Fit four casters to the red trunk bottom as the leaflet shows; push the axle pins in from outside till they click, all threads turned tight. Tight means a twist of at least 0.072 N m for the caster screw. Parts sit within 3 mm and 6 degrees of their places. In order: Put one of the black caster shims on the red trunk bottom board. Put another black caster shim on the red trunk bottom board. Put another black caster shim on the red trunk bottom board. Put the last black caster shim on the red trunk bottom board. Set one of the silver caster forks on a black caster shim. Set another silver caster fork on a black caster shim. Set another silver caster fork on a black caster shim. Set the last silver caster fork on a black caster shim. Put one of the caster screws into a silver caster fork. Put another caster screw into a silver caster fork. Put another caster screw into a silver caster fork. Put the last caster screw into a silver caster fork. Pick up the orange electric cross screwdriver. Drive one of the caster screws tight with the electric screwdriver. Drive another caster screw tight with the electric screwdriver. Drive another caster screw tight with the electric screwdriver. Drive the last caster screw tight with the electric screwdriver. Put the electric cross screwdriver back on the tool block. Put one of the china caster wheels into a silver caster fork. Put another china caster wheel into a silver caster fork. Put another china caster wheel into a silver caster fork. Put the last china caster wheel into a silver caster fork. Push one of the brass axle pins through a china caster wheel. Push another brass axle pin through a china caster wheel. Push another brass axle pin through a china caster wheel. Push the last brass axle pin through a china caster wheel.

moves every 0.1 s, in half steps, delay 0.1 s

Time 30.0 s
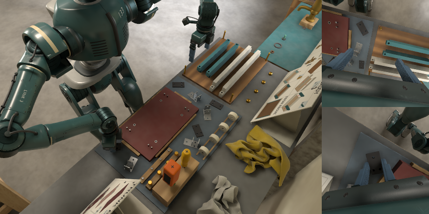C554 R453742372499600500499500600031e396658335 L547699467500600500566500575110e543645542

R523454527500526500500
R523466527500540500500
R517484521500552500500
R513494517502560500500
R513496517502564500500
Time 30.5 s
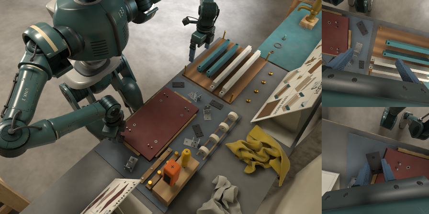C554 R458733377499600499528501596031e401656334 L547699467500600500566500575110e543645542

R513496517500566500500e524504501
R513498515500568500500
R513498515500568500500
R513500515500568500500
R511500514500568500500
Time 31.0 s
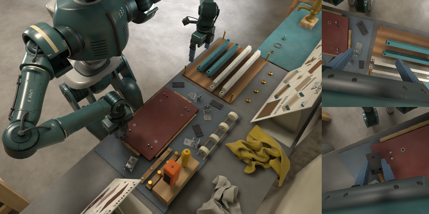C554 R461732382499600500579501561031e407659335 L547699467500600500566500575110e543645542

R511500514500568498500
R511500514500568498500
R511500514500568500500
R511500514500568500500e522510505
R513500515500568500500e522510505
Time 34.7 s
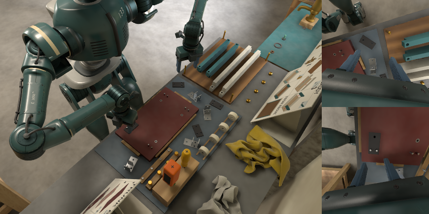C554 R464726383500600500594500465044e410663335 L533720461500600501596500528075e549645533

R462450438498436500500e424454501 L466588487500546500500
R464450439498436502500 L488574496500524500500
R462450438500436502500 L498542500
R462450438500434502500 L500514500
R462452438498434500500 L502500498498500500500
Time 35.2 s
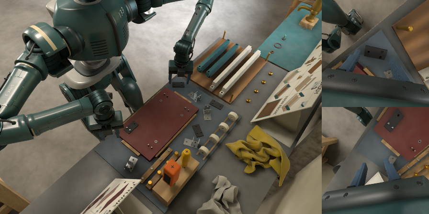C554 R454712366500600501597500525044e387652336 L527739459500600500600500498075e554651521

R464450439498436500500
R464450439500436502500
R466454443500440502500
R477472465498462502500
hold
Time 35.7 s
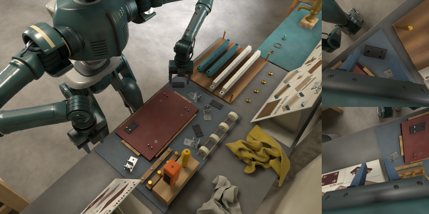C554 R444699350500600500568500573044e371649342 L527739458500600500600500498075e554651521

R500500500500498500500
R502500500
hold
L500500502
L498508504
L498516506
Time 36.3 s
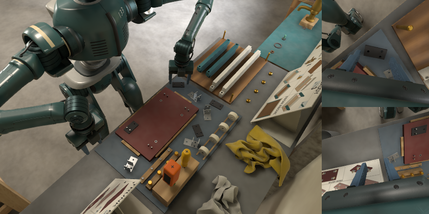C554 R444699350500600500566500575044e370649342 L527739459500600500600500498075e554651521

L500522504e500514502
L500522502e498522500
L498514500
hold
hold
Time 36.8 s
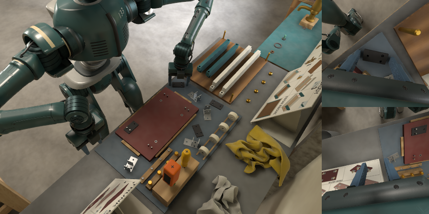C554 R444699350500600500566500575044e370649342 L526743459500600500600500498075e554655521

L500500500500500500477
hold
hold
hold
hold
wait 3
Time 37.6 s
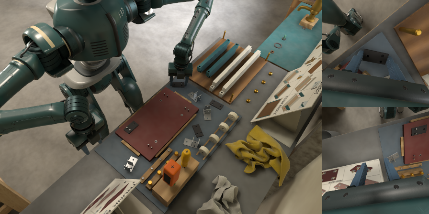C554 R444699350500600500566500575044e370649342 L526744459500600500600500498061e554655521

hold
hold
L500488500
L498472496
L487454471502488500500
L476446445502472500500
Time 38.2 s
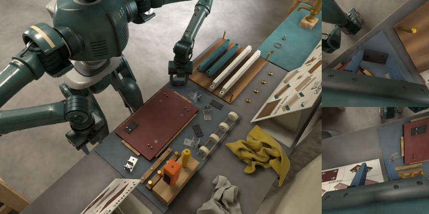C554 R444699350500600500566500575044e370649342 L526739458500600500600500499060e554654522

L469464433502454500500
L467486431500440500500
L469496431500432500500e510508410
L471500433500432500500e503512416
L471504435500434500500e499518424
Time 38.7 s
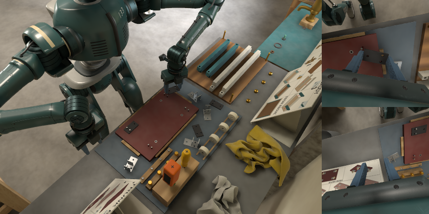C554 R444699350500600500566500575044e370649342 L517732440500600501588499548060e558653501

L472508441500442500500e497518434
L483506463498466500500
hold
hold
L502498500500500500500
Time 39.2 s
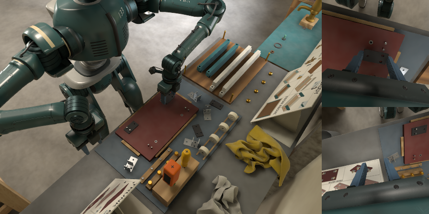C554 R444699350500600500566500575044e370649342 L512734430500600500566500575060e557657486

hold
L498500502
L490502510
L481504519
L477504521
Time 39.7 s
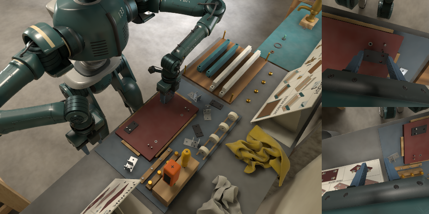C554 R444699350500600500566500575044e370649342 L511734431500600500566500575060e557657487

L477504521
L485506513500500500500
L496508504
L500510500
L500510500
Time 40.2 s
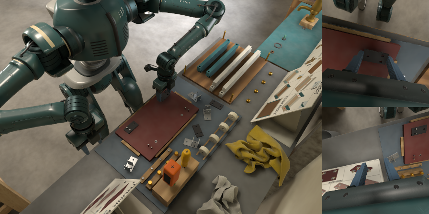C554 R444699350500600500566500575044e370649342 L507736434500600500566500575060e557659487

hold
hold
hold
L500510500
L500518500500500500513
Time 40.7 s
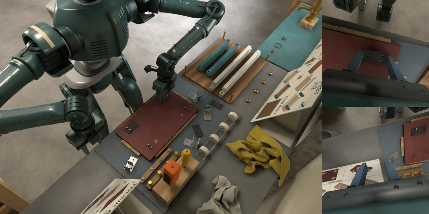C554 R444699350500600500566500575044e370649342 L507737434500600500566500575060e557659487

L500514500
hold
hold
L500494498
L508472490500496500500
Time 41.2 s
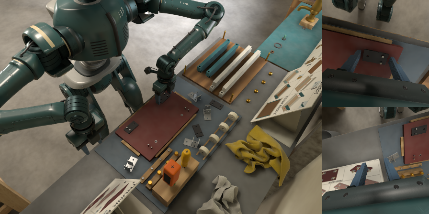C554 R444699350500600500566500575044e370649342 L507739434500600500566500575073e557661487

L519454479500490500500e504468500
L542464454500472500500e502472492
L563484428500452500503e497490478
L573494417500440500500e495502472
L573498415500436500500e493502464
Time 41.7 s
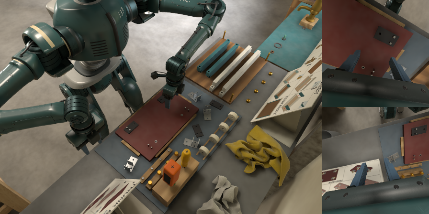C554 R444699350500600500566500575044e370649342 L518732422500600500543500590076e557656485

L571500415500436500500
L573500415500438500500
L571506419500440500500
L567514425498448498500
L552532442498466498500
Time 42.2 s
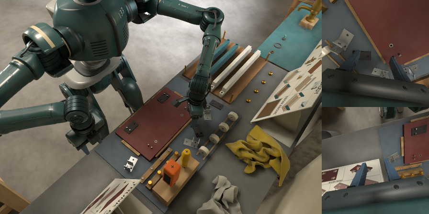C554 R444699350500600500566500575044e370649342 L538732399499600501486499599076e554658472

L534544461498484498500
L517532481500494498500e489510482
hold
hold
hold
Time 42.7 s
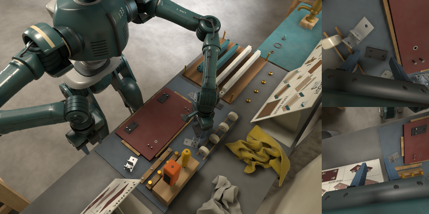C554 R444699350500600500566500575044e370649342 L544739392500600501474499597076e550662464

L500510502
L500518504498502500500
L500524504
L500524502
L500514500
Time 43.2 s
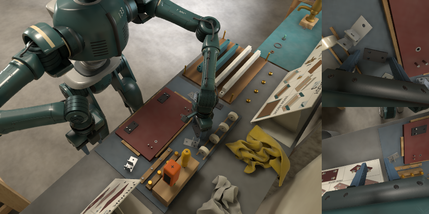C554 R444699350500600500566500575044e370649342 L544743393500600500475500597076e550664465

hold
hold
L500500500500500500476
hold
hold
hold
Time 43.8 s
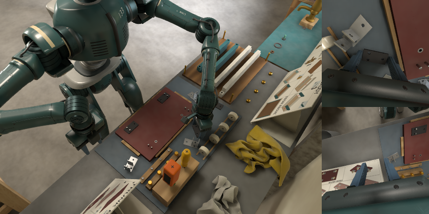C554 R444699350500600500566500575044e370649342 L544744393500600500475500597062e549665465

hold
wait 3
L500488500500500500490
L498470498
L486438491
L474412487
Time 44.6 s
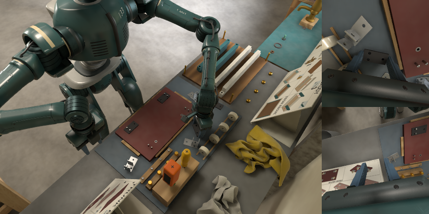C554 R444699350500600500566500575044e370649342 L544741393500600500475501597060e550664465

L469402485e500448488
L469400485e498446488
L469400483e495450484
L465402483502504500500e489452478
L455412476500516500500e483456469
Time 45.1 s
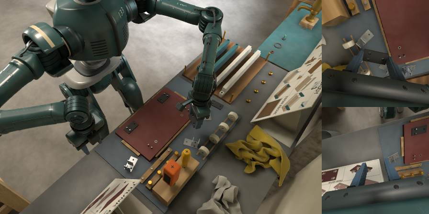C554 R444699350500600500566500575044e370648342 L536715388501600500475501597060e550651463

L443426470500530500500e477462465
L433452463500546500500
L426480459500562500500
L424496457500568500500
L426502459500568500500
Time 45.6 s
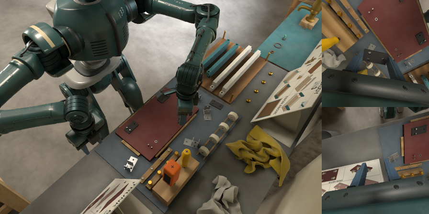C554 R444699350500600500566500575044e370649342 L520698380501600500509500600060e543643452

L426512459500568500500
L429524461500564500500e454510452
L451544472498546500500
L473562485498526502500
L490574494500510502500
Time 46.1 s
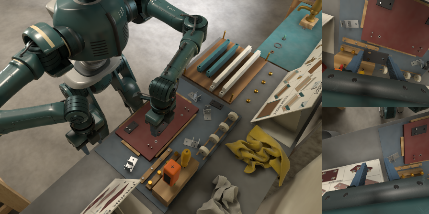C554 R444699350500600500566500575044e370649342 L501703370501600500563499578060e531646439

R500500500 L498576498
L500576500
L500576500e494534498
L500576500
L500570500
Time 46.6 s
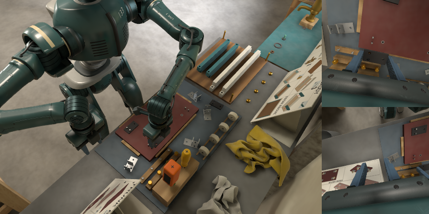C554 R444699350500600500566500575044e370649342 L500724369500600500566500575060e529657437

L500544500
hold
hold
hold
L492502510
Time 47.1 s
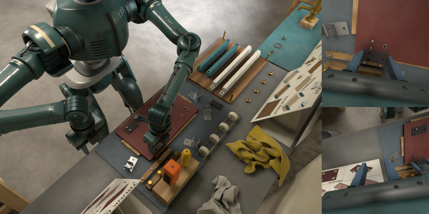C554 R444699350500600500566500575044e370649342 L500734369500600500566500575060e528662437

L483504519
L479504521502500502500
L479504519
L488506512
L496508504
